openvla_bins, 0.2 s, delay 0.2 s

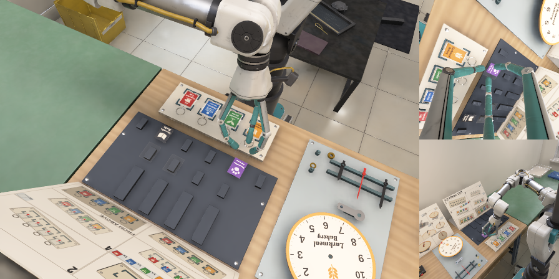R 85 12 672, 2 77 64, -46 58 -67, 28, tips 0 -19 199, 19 9 200, -19 9 200. Camera 644, 4 -50 -87

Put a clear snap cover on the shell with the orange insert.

136 117 142 153 125 131 19 128 128 128 128 128 128 128 128 128
